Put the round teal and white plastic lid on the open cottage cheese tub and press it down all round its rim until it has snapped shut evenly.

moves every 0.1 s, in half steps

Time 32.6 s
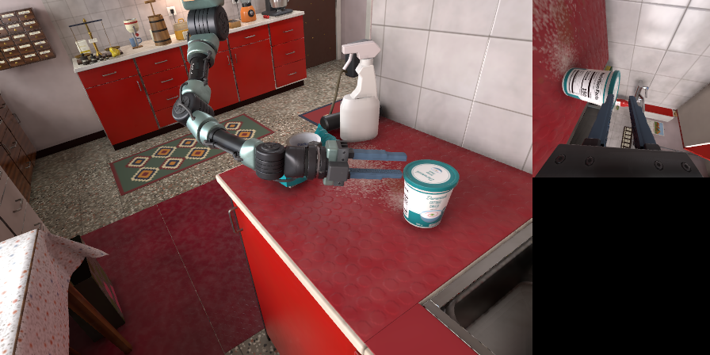C535 R554590376599516495517402507030e443575438

R506486498487480529500
R506486500486480529504
R508486498483482528500e524430468
R510490497481486528505
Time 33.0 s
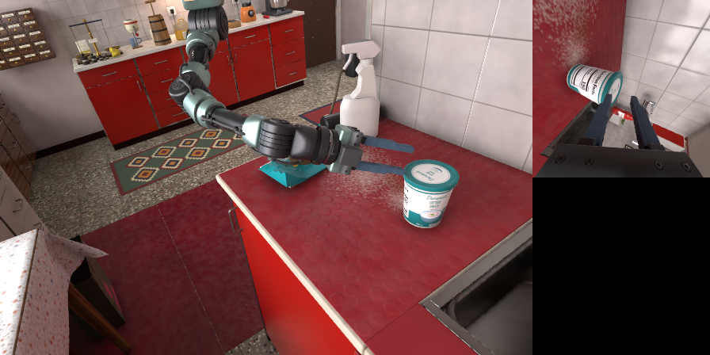C535 R556587376593537506535409522039e447561430

R512490497479490529500
R512492497479492527505
R513494496477496528500
R515496496477500528506
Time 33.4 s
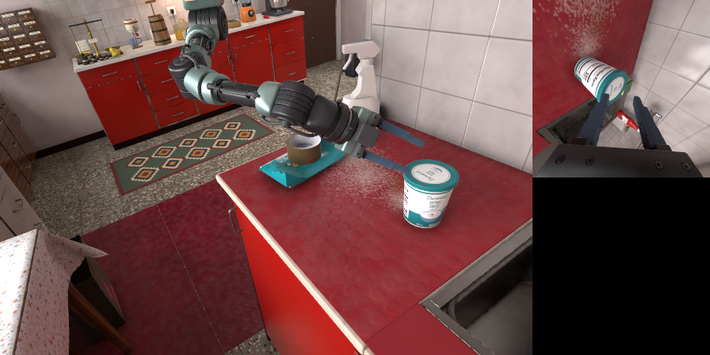C535 R559586375582557502552423538050e452549426

R515498496477506528500
R517500495477512528504
R517502495476516526500
R515502496478518525505e523426502
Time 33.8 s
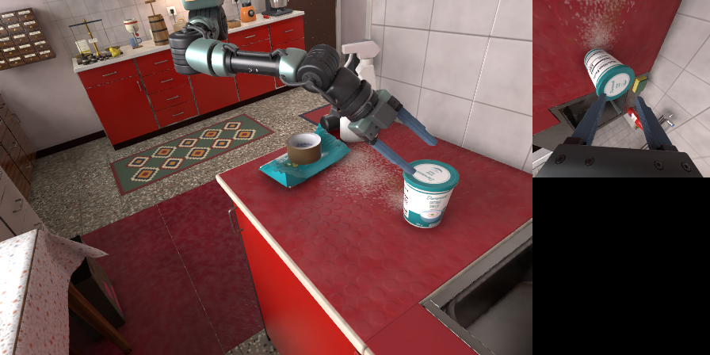C535 R562586374569571484569443544059e455536425

R514504498482520524500
R512504497484522523504
R512506497483524521500
R509506495485526521500
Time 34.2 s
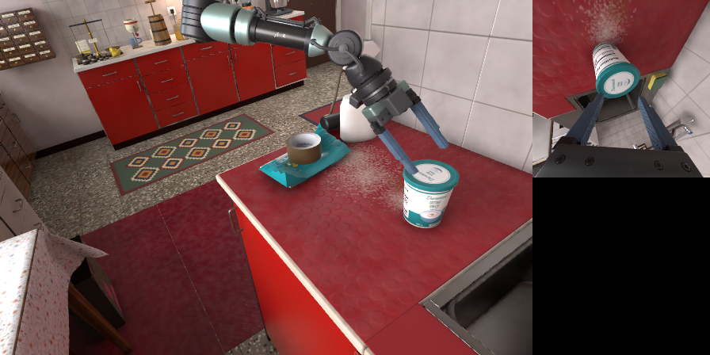C535 R565587373551578464584462538063e464522427

R508506498488528522500
R508506498488530522504
R506508498488530522500
R503510497490530522500
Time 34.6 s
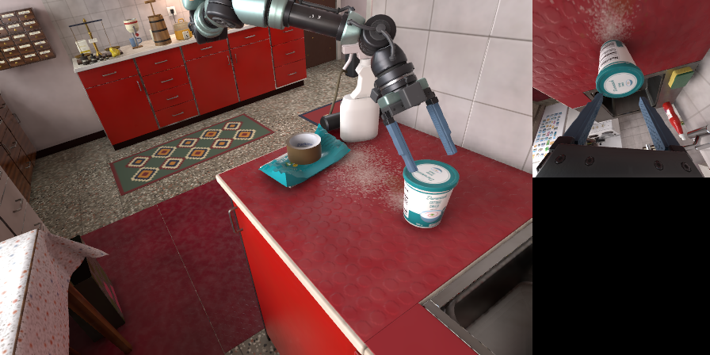C535 R566589372528580448596480521067e479517432

R503510497492528521500
R502512499492528521503
R502512499492530521500
R502510501493528521500
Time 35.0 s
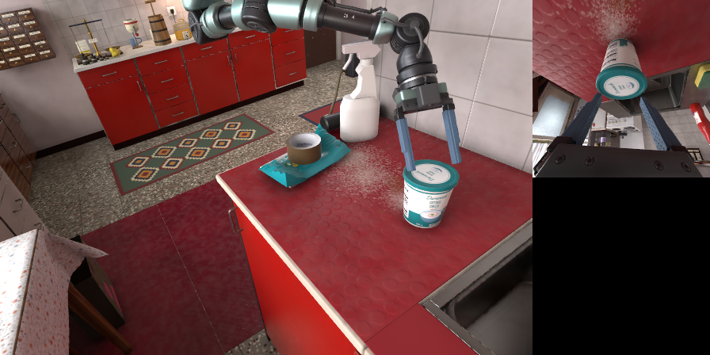C535 R567591372503579439600496499070e496523439

R501508502498516513500
R499502502499506504500
hold
R499500498
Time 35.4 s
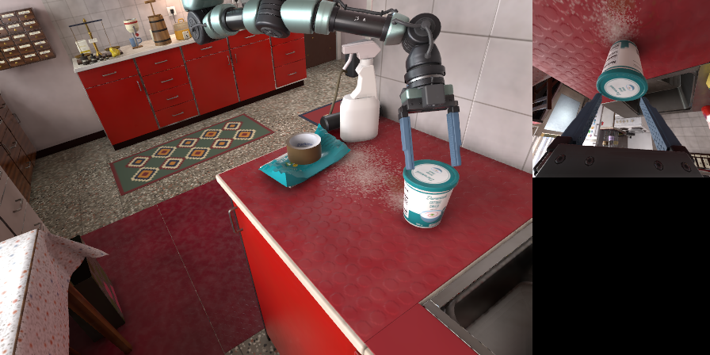C535 R567591372496579439600500494070e502527444

hold
hold
R500510500
R500518500
